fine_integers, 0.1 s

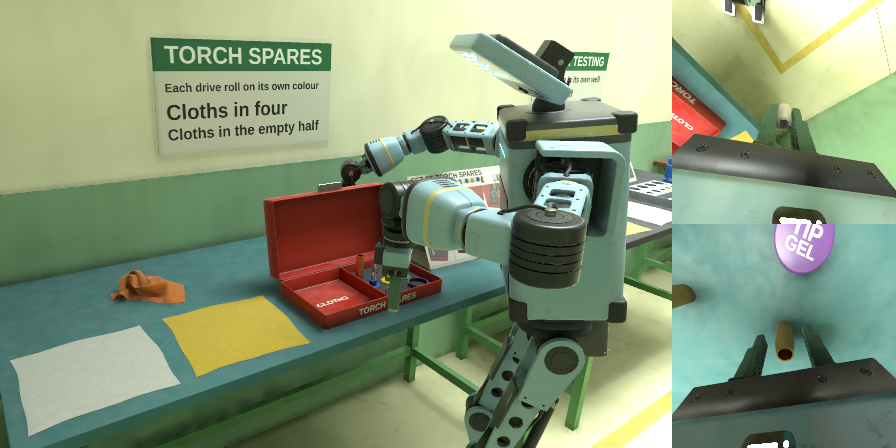R 552 -415 41, 2 1 -100, 67 74 1, 50. L 304 365 183, 0 1 -100, 0 100 1, 18. Base. Camera 226 1324 665, 19 -93 -32, -98 -22 4
55216,-41478,4134,11285,29182,166,4998,30358,36495,18259,24,31371,164,1823,0,0,0

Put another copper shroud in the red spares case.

55224,-41489,4109,11311,29235,104,4998,30350,36475,18303,24,31365,166,1326,0,4,1
